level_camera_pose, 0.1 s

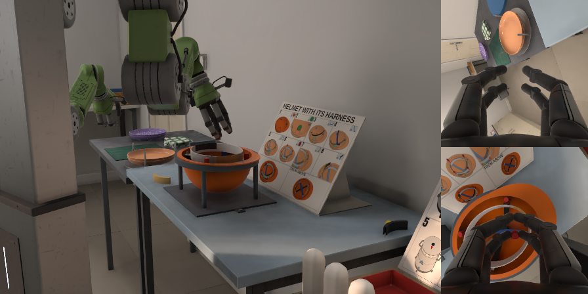R 4 256 1360, 42 90 -8, -18 -1 -98, 0, tips 18 -7 146, 18 6 146, -18 15 147, -18 -13 147. L -401 261 1691, 5 64 76, -14 76 -63, 25, tips 19 20 147, 18 -21 147, -18 -21 147, -18 21 147. Base. Camera 1293, 0 22 98, 100 2 0
R501564590542590492482499402000t500500500i500500500m500500500r500500500 L400565673505564576486576437025t500500500i500500500m500500500r500500500 B500500500

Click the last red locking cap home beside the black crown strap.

R488566600541591491478500403000t500502500i500497499m500494498r500506498
